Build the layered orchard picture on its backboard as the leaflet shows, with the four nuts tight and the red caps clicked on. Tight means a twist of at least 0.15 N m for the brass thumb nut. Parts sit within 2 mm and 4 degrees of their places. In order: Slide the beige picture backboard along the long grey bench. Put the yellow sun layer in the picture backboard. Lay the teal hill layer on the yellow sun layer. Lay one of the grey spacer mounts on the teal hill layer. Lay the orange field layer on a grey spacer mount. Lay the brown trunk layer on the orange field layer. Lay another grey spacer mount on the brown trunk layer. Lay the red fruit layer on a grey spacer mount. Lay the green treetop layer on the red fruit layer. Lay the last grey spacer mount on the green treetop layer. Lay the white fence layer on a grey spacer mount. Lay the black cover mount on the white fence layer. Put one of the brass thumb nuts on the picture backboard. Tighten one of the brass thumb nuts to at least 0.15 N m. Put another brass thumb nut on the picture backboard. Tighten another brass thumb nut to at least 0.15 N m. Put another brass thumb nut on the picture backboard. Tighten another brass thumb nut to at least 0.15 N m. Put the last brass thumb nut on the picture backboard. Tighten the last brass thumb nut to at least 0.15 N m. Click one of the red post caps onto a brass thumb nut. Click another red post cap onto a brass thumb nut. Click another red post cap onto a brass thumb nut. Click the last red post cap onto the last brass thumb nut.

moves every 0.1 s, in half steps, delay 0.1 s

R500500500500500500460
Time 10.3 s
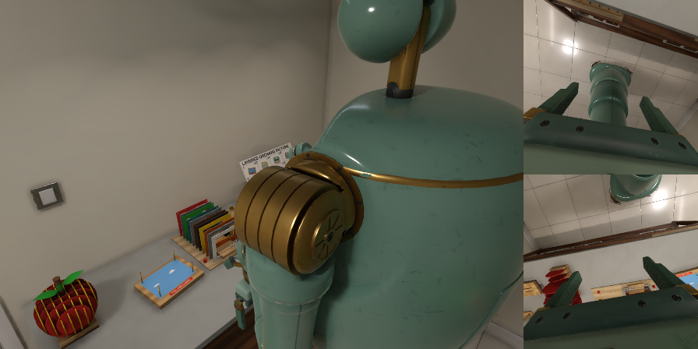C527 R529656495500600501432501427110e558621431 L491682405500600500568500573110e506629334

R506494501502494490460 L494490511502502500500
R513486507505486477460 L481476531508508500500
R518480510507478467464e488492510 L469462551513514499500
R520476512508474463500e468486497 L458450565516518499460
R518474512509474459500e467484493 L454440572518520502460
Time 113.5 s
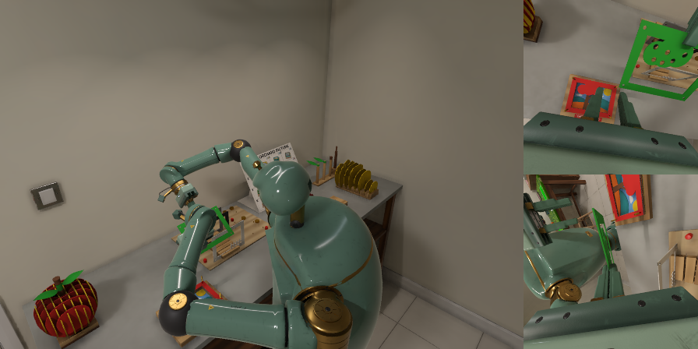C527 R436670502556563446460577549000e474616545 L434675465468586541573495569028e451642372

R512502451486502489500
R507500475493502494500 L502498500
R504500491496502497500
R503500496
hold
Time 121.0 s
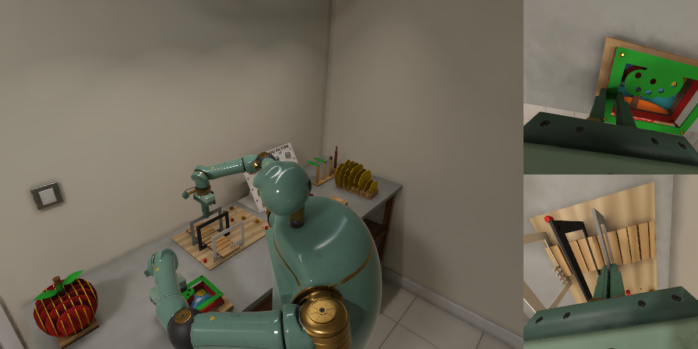C527 R428705563500600500430500571003e499637561 L418722439500600500572500569017e453661375

R502438498 L502526500
R502422500 L502524500500500502511
R502408500e503470495 L502514498
R500400500e502460490 L500502498500500500500
R500394498e497448485
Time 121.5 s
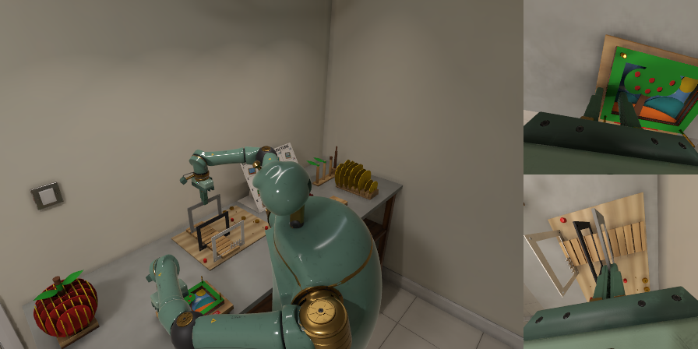C527 R428685563500600500430500571003e500630560 L418727439499600500572501569028e453664376

R503398495498498498500e494440480 L500494500
R506420473491500492500 L502476500
R510446445485502485500 L502452500
R512478425480502477500 L505430507504500503500
R514502415475502474500 L509414516507500506500
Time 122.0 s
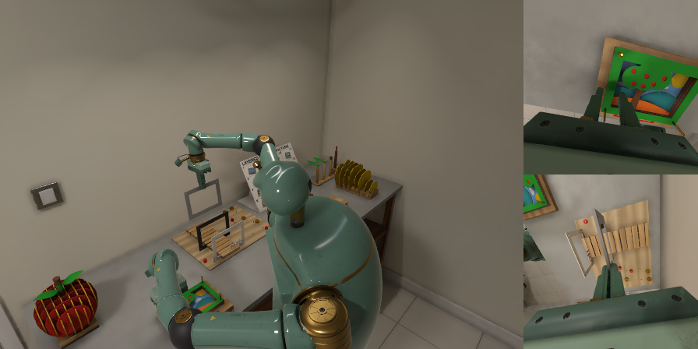C527 R429664552511599491431514571003e496614554 L419717440498600501572501569028e452658375

R515512411473502474500 L517412534514500511500
R515512411473502474500 L527418549521500517500
R517512412475502474500 L531422556525500517500
R515512411475502474500e467514493 L531422556527500518500
R514510413473502474500e465516493 L531420558527500518500
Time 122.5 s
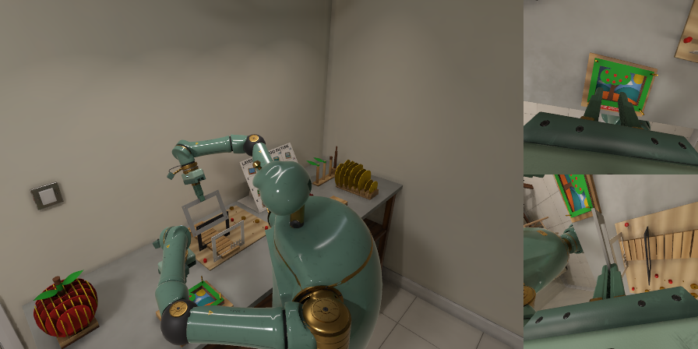C527 R433667528535588468440547564003e486614551 L425694453483596520572498569028e451648371

R514510413473504472500e465516493 L531420556527500518500
R514508413475504474500e465516493 L532422554525500517500
R514508413475504474500e465518491 L529428549523500517500
R512508413475504474500 L521446537518500514500
R511508417475504474500 L512466523512500509500
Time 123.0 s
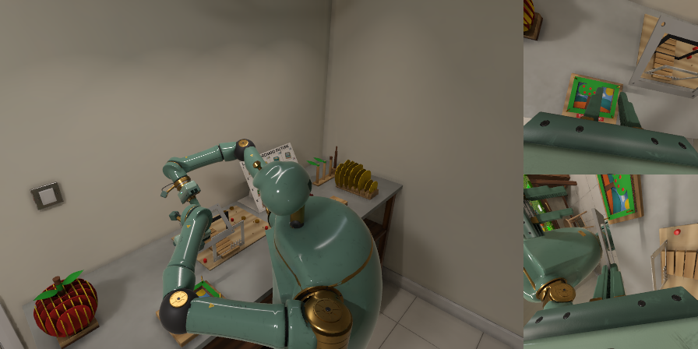C527 R436669506553569451455572553003e478617548 L433676465469587539572495569028e451642372

R510506435479502481500 L506482511
R507504455486502487500 L505492505
R505502477491502492500
R502500492
R500500498
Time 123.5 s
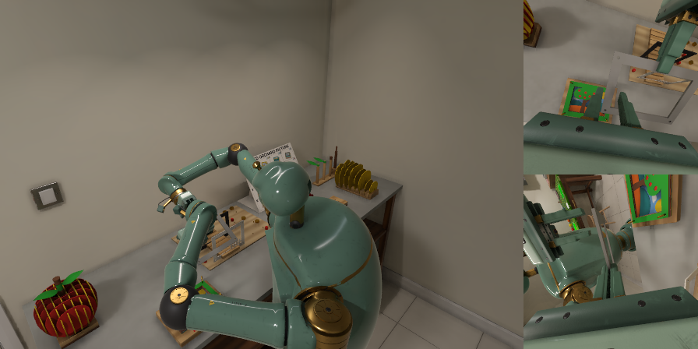C527 R438671493561553441467584542003e471620545 L434673468467585542573494569028e452640373

hold
hold
hold
L495510505
L489520512
L489522514500498502500
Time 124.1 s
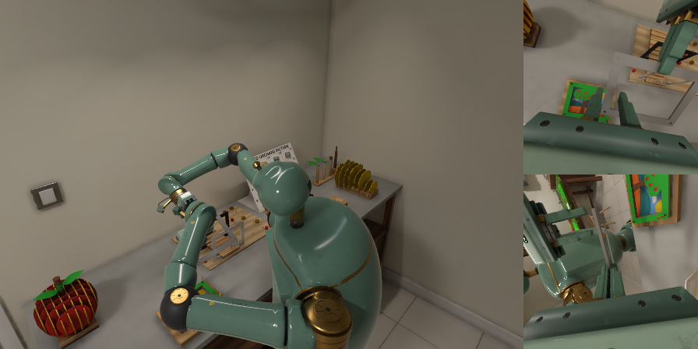C527 R438671493561554441466584542003e471620545 L433674469467585542573494568028e452641374

L491520512
L494516509
L496514507
L497508504
hold
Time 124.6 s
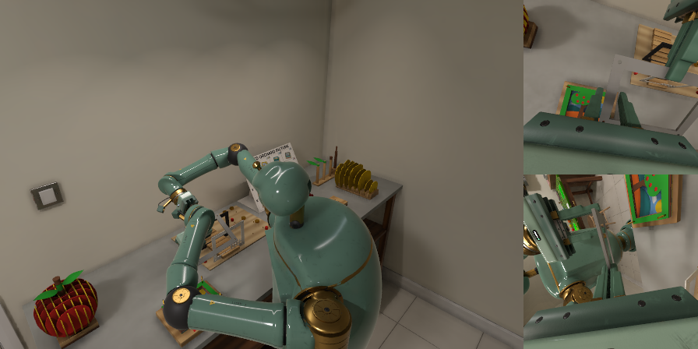C527 R438671493561554441466584542003e471620545 L430679472466584542572495569028e452644377

hold
L502498498500500500472
hold
hold
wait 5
R502500500500500500516
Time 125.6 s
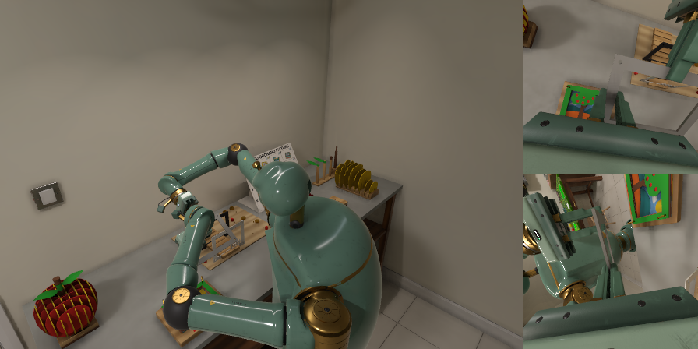C527 R438671493561554441466584542003e471620545 L430679472466584542572495569017e452644377

hold
hold
L500500500
R498496502
R487484514
R475476530502500502500 L501502496
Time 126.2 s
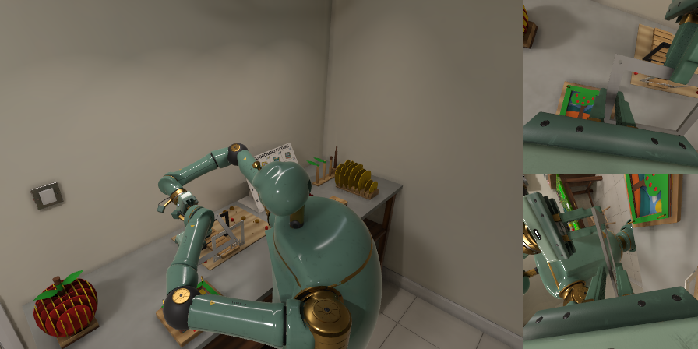C527 R438671493561554441467584542019e471620545 L430679472466584542572495569017e452645377

R483482543508500510500 L494514480493500494500
R498494551517500516500 L485532464484500487500
R516508548522498521500 L478546448479500483500e498516489
R530518543523496525500 L472554437474502480500
R533522540523498525500 L471556433472502478500
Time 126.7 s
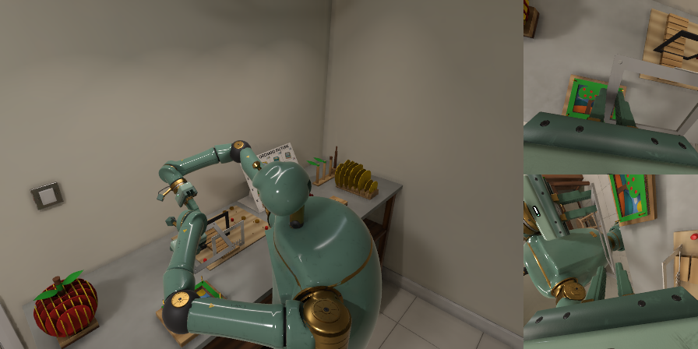C527 R435668504554566448458575551019e475617547 L427686464473591533572496569017e451647375

R532524541525498526500 L471554435472500478500
R534524542525496526500 L471556435472500480500
R533522540525498526500e562552537 L474556437474500480500
R528520534522498521500e549560531 L481554453481500486500
R522516529519498518500e540554523 L488552469486500491500
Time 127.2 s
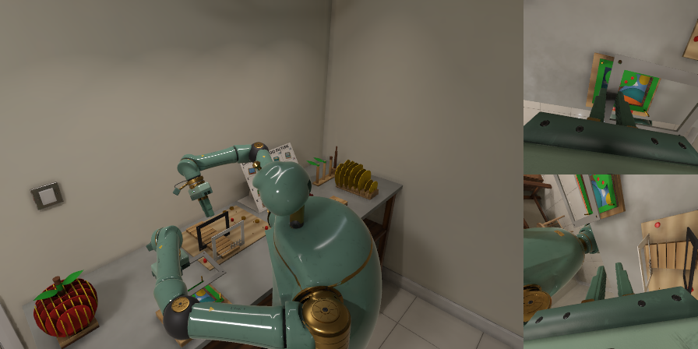C527 R445675517533588467440547565019e496630559 L418704445495600507572499569017e452652376

R521514525517498516500e538530514 L490550478489500494500
R525516528521496519500 L495542487495500497500
R529518537524496523500 L499534494
R532520541523498525500 L501518496
R534522542523498525500 L502508500
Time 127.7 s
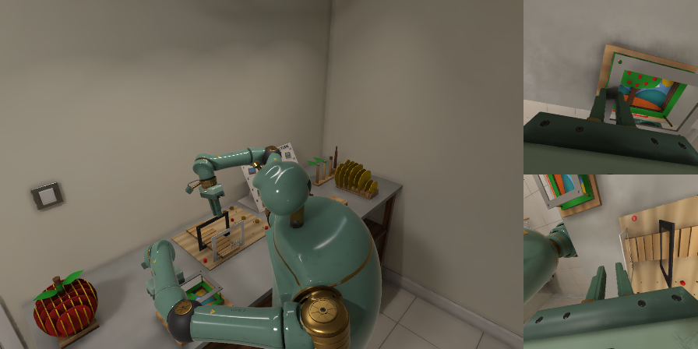C527 R451680526515598486432521570019e512626560 L416716441500600500572500569017e453657378

R529536537522498523500
R524552532519498518500
R514550519512500511500
R507536508505500505500
R502520500
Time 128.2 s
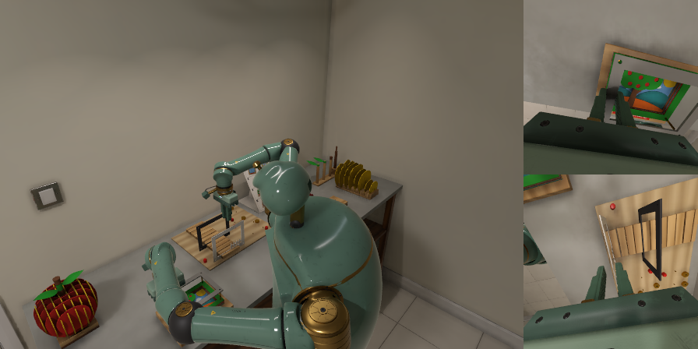C527 R457692534499600501429498571019e524622558 L417716441499600500572500569017e453657378

R500508500
R500502500
hold
hold
R502516498500500500496e497512504 L500504498
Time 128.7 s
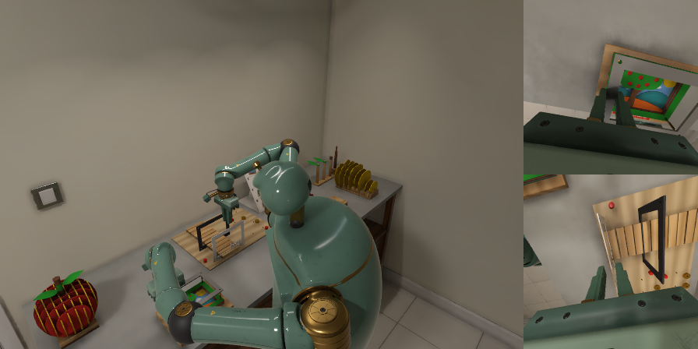C527 R457694534499600501429498571019e523622559 L416716441499600500572500569017e453657378

R502534498 L500510500498500500500
R500540498 L502510500
R500538498502498500500 L502508500
R502534498 L500508500
R502528500 L500508500
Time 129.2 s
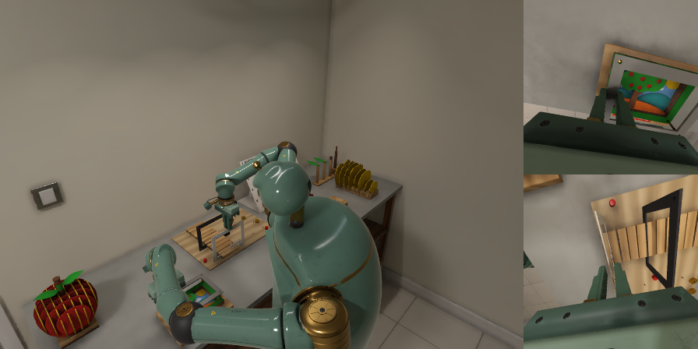C527 R457703534499600502429498570015e521625560 L416719441500600499572501569017e453659378

R500516500 L502508500
R500506500 L502508498
hold
L500500500
hold
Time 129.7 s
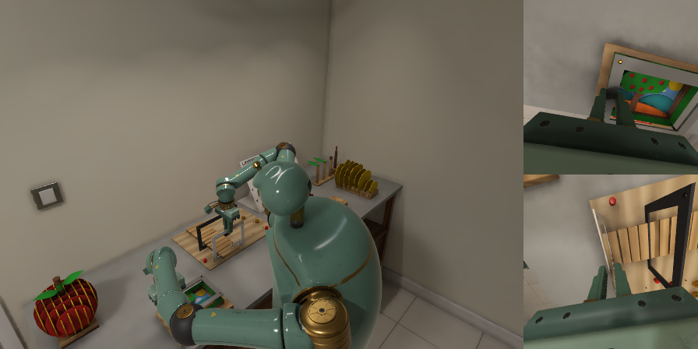C527 R457706534498600502429497570015e520626560 L416721441500600499572501570017e453660379

R502498500500500500486
hold
hold
hold
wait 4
R500480498 L502512498
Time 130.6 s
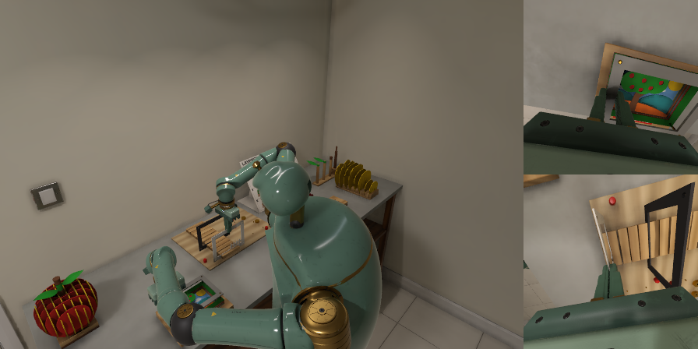C527 R457706534498600502429497570000e520626560 L416721441500600499572501569017e453660379

R500458498 L502524498
R502438498 L500526500
R504424499 L500522500500500500511
R503410496e522484492 L502512500
R503400496
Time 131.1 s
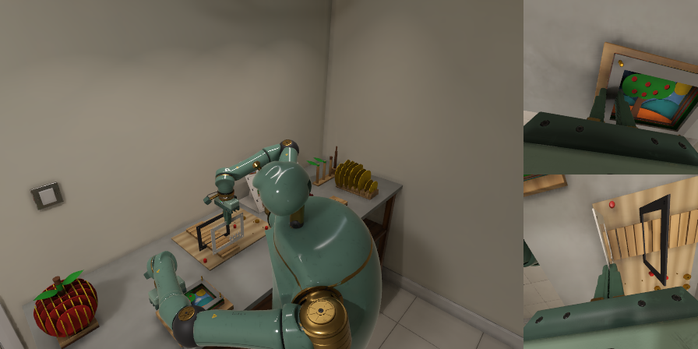C527 R457693534498600502429497570000e524622558 L416726441500600499572501569025e454663380

R502396498 L500500498
R501398496498500500500 L500496498
R495420483491502492500 L500476500
R489446467483502482500 L502452502
R480478457478502477500 L505430507504500503500
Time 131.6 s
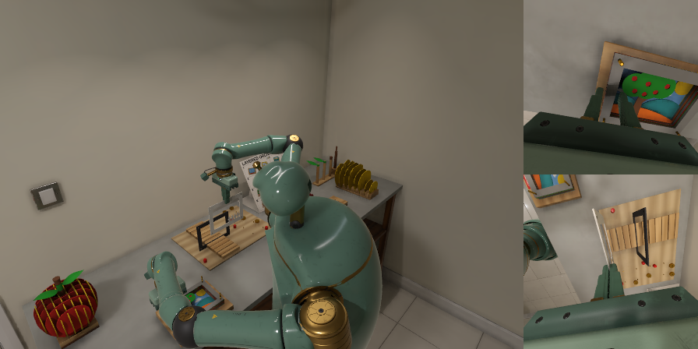C527 R457667532500600500429500571000e525615555 L417724441500600499572501570028e454662379

R477502452477502475500 L511416517509500506500
R478512450475502472500 L520414531516500512500
R478512450475502474500 L529418547521500517500
R478512450475502474500e430530504 L534422552525498517500
R478510450473502474500 L536420553527500518500
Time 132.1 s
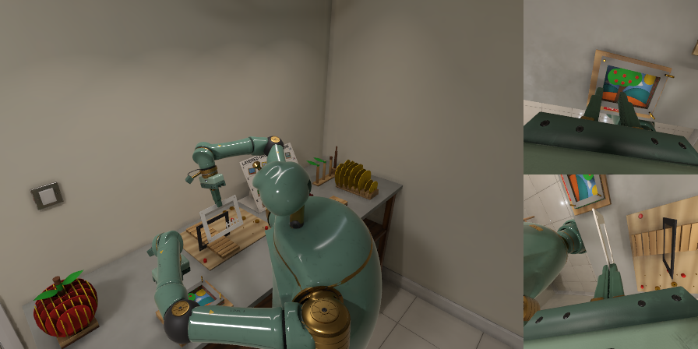C527 R451666517526594477435535568000e501620557 L422701449489599513572499570028e451650373

R475510452473504474500 L534420550526500520500
R475508452475504474500 L532420550525500519500
R478508450475502474500 L532422550525500517500
R475508452475502474500 L531428547523500515500
R473508451474504476500 L523446536518500512500
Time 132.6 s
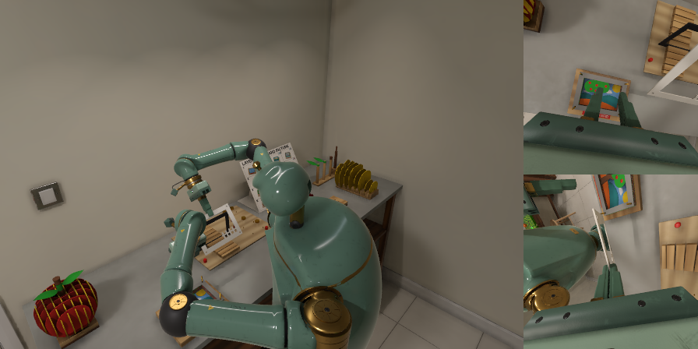C527 R444669504548575456450565556000e483618551 L431679463471589536572495569028e451642373

R475508454474504476500 L514466521512500509500
R478508459478504479500 L508482510
R482506468483504484500
R492502482490502490500
R497500493 L502498500
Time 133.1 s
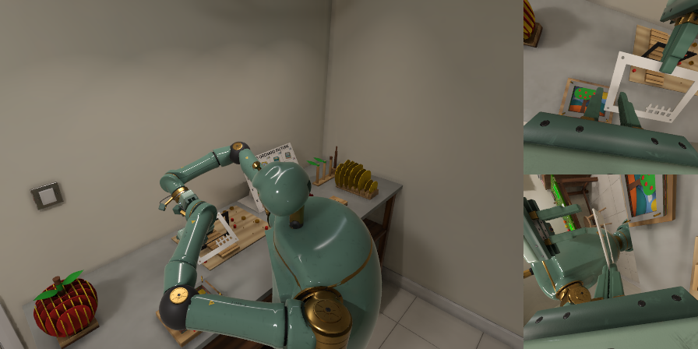C527 R438671494560556442465583544000e472619545 L434672468467585542572494569028e452640373

hold
hold
hold
L496512507
R502498498 L491522512
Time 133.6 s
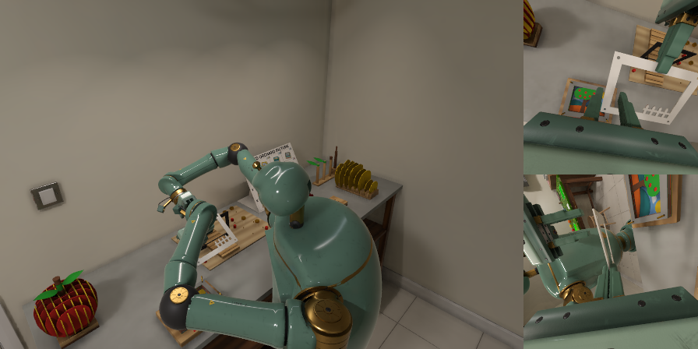C527 R438671493560554441467584542000e471619545 L433673468467585542572494569028e452640374

L491522514500500502500
L491520512
L494518509
L496514507
hold
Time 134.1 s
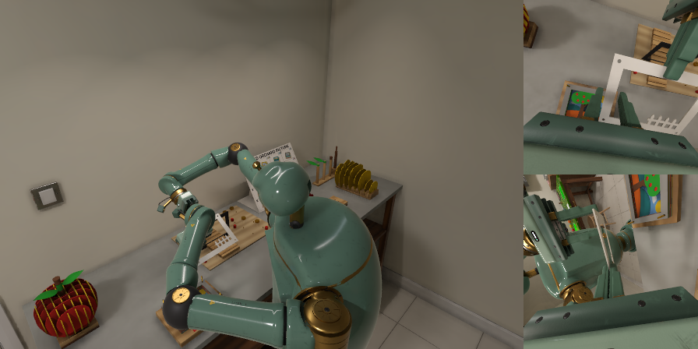C527 R438671493560554441467584542000e471619545 L431679472466584542572495569028e452644377

hold
hold
L500500500500500500472
L500500500
hold
hold
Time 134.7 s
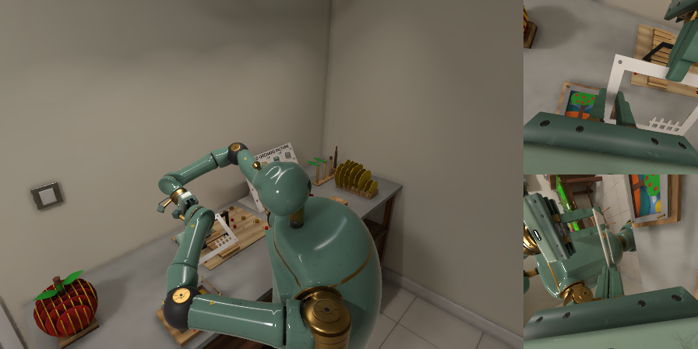C527 R438671493560554441467584543000e471619545 L431679472466584542572495569017e452644377

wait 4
R500500498500500500518
hold
hold
hold
R494492509
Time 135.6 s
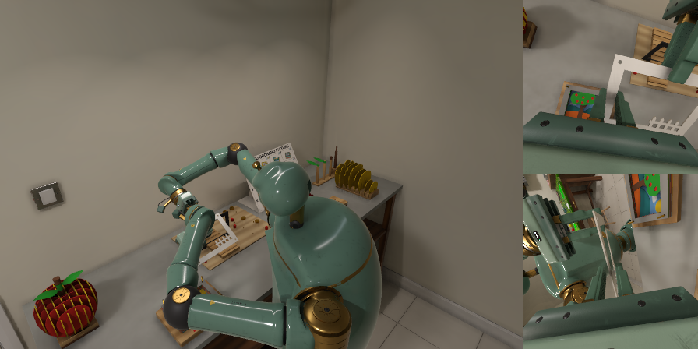C527 R438671493561554441467584543019e471619544 L431679472467584542572495569017e452644377

R479478522
R473476541503500505500 L496508489496500497500
R477488561512500513500 L488524471489500492500
R488500567518498520500 L479540455482500486500
R501514566523496525500 L475550444475502481500
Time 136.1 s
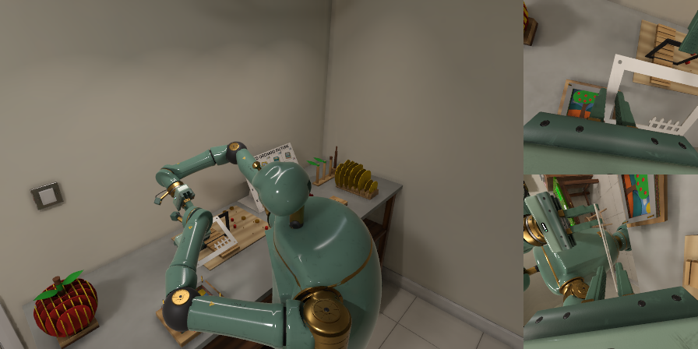C527 R433667502558558443463581546019e470617543 L429682469469587539572495569017e452645376

R507522565525496526500 L471556435472500478500
R511524566523498525500 L471558433472500478500
R511524566525498526500 L471558433472500480500
R509524563525498526500e551516531 L471556435472500480500
R509522563525496526500e551524531 L473560441475500481500
